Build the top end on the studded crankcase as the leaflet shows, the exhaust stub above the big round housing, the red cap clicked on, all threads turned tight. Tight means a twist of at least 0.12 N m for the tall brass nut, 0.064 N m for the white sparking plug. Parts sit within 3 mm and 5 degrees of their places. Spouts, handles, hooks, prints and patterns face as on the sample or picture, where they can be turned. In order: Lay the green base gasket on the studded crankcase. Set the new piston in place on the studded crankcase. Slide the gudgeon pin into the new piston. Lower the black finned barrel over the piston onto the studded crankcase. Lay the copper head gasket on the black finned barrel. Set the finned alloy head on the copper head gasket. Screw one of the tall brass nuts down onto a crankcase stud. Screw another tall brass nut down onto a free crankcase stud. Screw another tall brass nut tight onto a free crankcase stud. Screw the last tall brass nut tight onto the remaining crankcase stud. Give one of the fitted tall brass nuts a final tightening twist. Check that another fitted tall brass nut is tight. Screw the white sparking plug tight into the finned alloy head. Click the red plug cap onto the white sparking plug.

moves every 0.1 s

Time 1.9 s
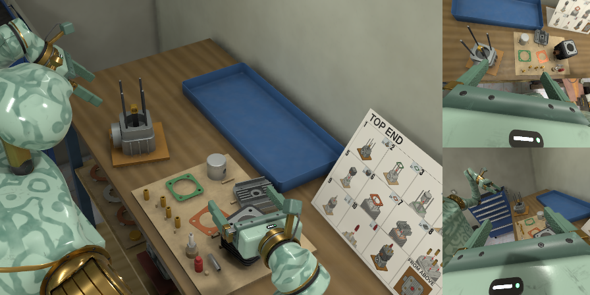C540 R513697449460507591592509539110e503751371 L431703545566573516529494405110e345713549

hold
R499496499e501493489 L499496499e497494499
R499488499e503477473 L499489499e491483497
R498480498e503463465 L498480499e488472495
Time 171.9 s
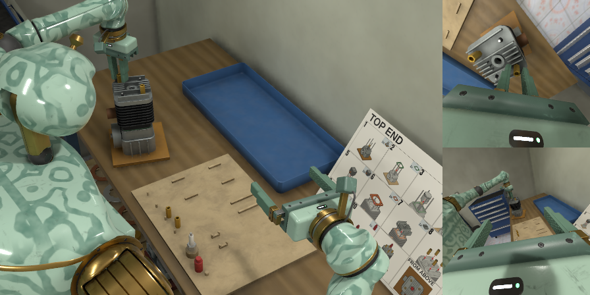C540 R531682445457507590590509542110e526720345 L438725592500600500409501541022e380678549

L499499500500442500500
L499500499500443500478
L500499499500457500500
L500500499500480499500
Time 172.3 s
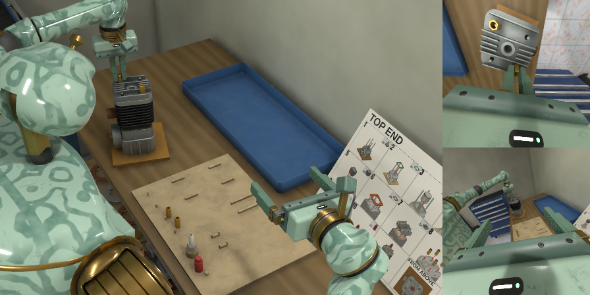C540 R531682445457507590590509542110e526720345 L438725592500600500406500465011e380676549

hold
hold
L500500499500515500500
L501500499500538500500
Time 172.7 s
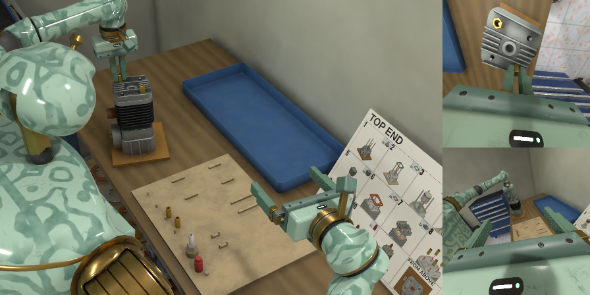C540 R531682445457507590590509542110e526720345 L438725592501600500405501468011e380676549

L501500499500554500500e501502500
L500500499500558500500
L500500499500559500500
L500500499500558500500
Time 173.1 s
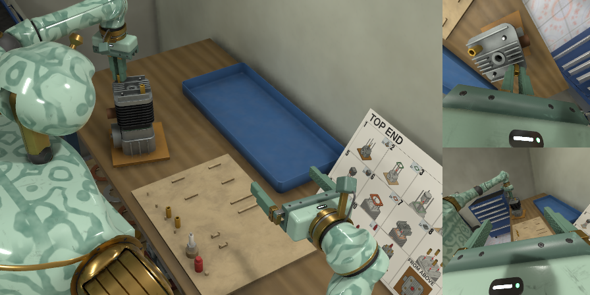C540 R531682445457507590590509542110e526720344 L438725592500600500412500547011e380678549

L500500499500559500500
L500500499500559500500
L500500499500558500500
L500500499500558500500
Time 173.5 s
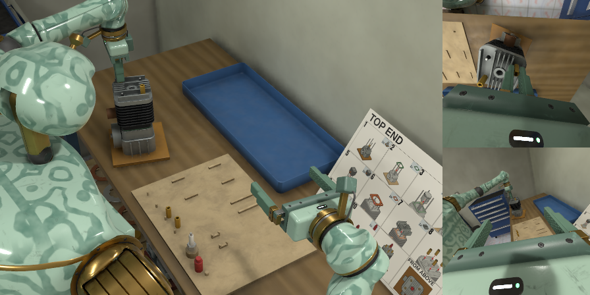C540 R531682445457507590590509542110e526720344 L438725592500600500468500595011e380680549

L500500499500558500500
L500500499500558500500
L500500499500558500500
L500500499500559500500e500502500
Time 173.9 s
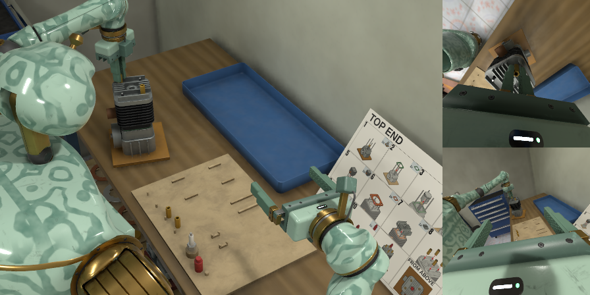C540 R531682445457507590590509542110e526720344 L438725592500600500559500581011e381682549

L500500499500558500500
L500500499500558500500
L500500499500558500500
L500500499500558500500
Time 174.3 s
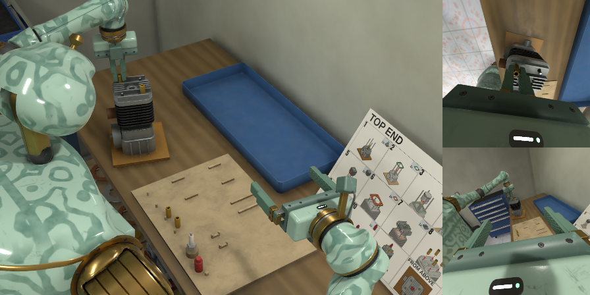C540 R531682445457507590590509542110e526720344 L438725592500600500600500508011e381684549

L500500499500558500500
L500500499500558500500
L500500499500558500500
L500500499500558500500
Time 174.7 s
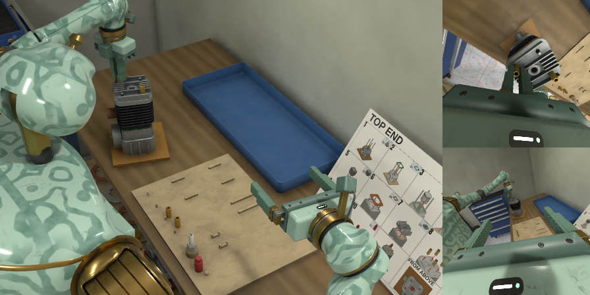C540 R531682445457507590590509542110e526720344 L438725592501600500571500430011e382687549

L500500499500543500500
L500500499500520500500
L500500499500505500500
hold
